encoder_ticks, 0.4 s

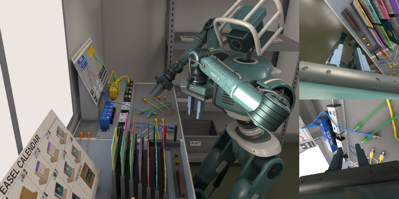R joints 41 131 -87 134 -39 -2 45, 279 -475 128, 70 3 -72, -72 7 -69, 32. L joints 114 47 -81 120 118 -104 -82, 331 165 322, 0 1 -100, 34 -94 -1, 32. Torso joints 379. Base. Camera 785 1030 807, -28 -87 -41, -95 30 2
2510,3536,1060,3570,1602,2025,2564,32,3346,2585,1128,3419,3393,864,1118,32,379,0,0,2048

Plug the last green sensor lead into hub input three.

2465,3410,1136,3461,1795,2180,2740,32,3345,2584,1127,3419,3393,863,1118,32,379,0,0,2048
